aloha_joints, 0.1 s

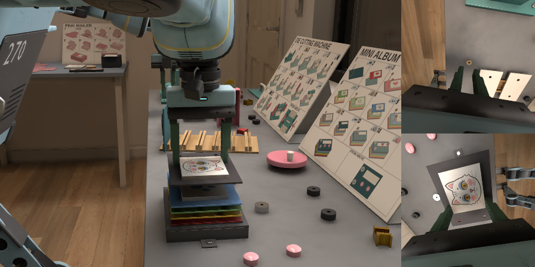R joints 118 36 -107 115 -95 75 -12, 431 -138 105, 0 0 -100, -100 -3 0, 73. L joints 111 89 -102 80 -87 73 -104, 382 661 86, 0 0 -100, 100 -8 0, 22. Torso joints 418. Base. Camera 374 -842 348, 8 96 -27, 100 -8 0
[1.929, 1.551, -1.779, 1.396, -1.518, 1.277, -1.811, 0.20, 2.068, 0.625, -1.875, 2.009, -1.653, 1.304, -0.214, 0.66, 0.418, 0.000, 0.000, 0.000]

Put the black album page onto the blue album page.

[1.929, 1.551, -1.779, 1.396, -1.517, 1.276, -1.812, 0.20, 2.056, 0.623, -1.880, 2.004, -1.667, 1.297, -0.213, 0.57, 0.418, 0.000, 0.000, 0.000]
